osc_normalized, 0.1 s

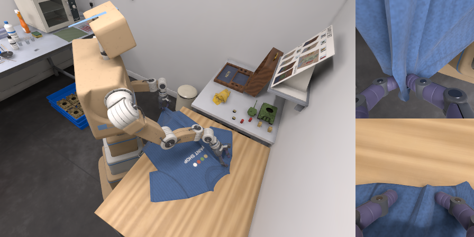R 578 -429 815, 51 -49 -70, -69 -72 0, 47, tips 0 -30 146, 0 33 147. L 361 137 772, 5 -13 -99, -94 -35 0, 0, tips 0 -4 142, 0 -21 144. Base. Camera -10 -768 1795, 32 58 -75, 92 -38 10

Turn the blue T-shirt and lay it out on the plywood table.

[0.000, 0.000, 0.000, 0.000, 0.000, 0.000, 0.37, 0.000, 0.013, 0.001, 0.000, 0.020, 0.000, 0.000, 0.000, 0.000, 0.000, 0.000, 0.000, 1.00, 0.000, 0.000, 0.000, 0.000, 0.000, 0.000, 0.000, 0.000, 0.000]
